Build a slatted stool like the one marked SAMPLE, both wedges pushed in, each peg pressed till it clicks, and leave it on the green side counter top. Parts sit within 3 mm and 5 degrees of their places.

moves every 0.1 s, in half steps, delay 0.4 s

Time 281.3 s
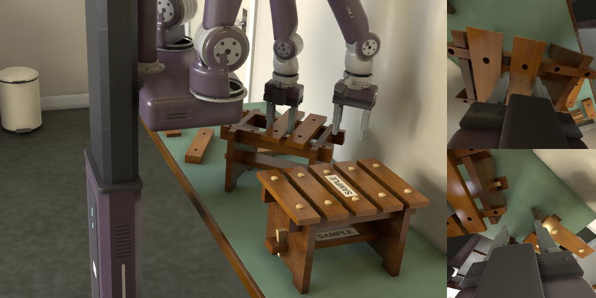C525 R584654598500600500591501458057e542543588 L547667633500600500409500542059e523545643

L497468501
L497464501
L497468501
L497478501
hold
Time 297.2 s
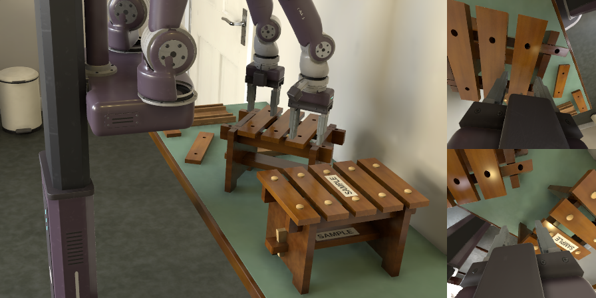C525 R557654588500600500590501457057e514543578 L535660647501600500409501542056e499542651

L439498573502492501510
L429498587502490501500
L425500594499490502500
L422504595499490502500
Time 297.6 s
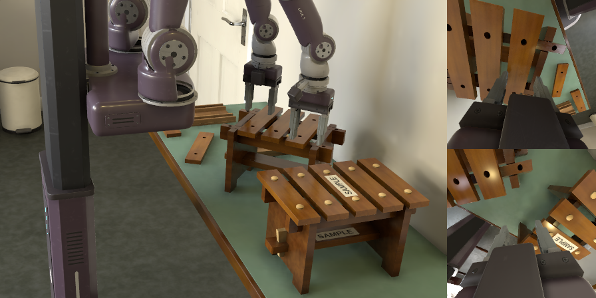C525 R557654588499600500590501457057e514543578 L532660650501600500409501542056e498541653

L423512593502490501500
L430536585502490501500
L438562575502490501500
L452586561502490501500
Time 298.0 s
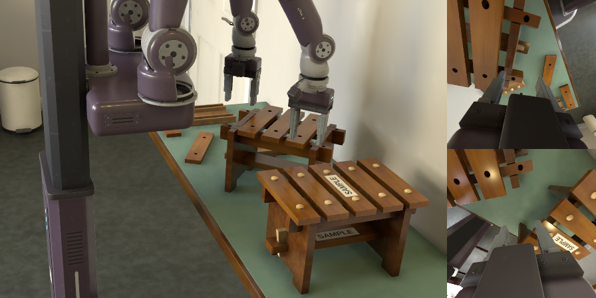C525 R557654588499600500590501457057e514543578 L519660668501600500407501536066e493538665

L461602547500490500500
L468604541500490500500
L471600538503492499500
L471588532503492499500
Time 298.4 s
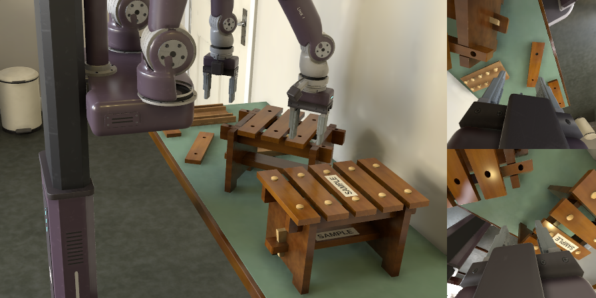C525 R556654588500600500590501457057e514543578 L504668687500600500404501529066e491542681

L476574525503494499500
L482554519503496499500
L489534513503496499500
L494516504
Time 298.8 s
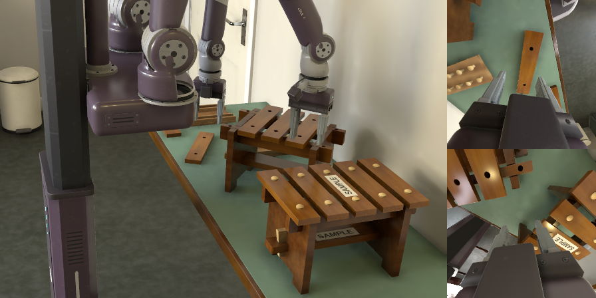C525 R557654588500600500590501457057e514543578 L497690697500600499402500522066e495563696

hold
L498500499
hold
hold
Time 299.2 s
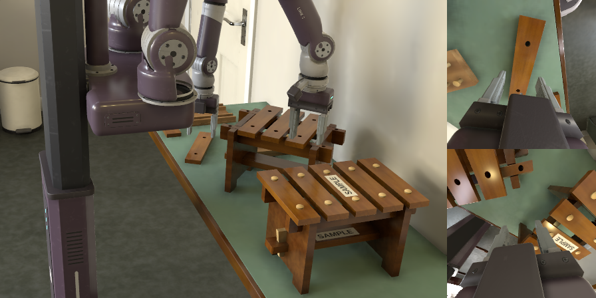C525 R557654588500600500590500457057e514543578 L493703701500600500402500518066e494576703

hold
hold
hold
hold
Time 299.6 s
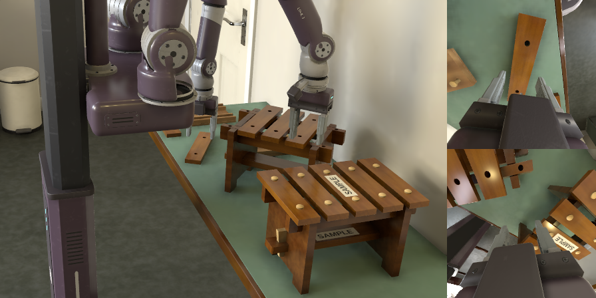C525 R556654588500600500590501457057e514543578 L492704702500600500402500518066e494577703

L500514496
L498528493
L498534495
L499532497
L499526497
L499518497
L498512499
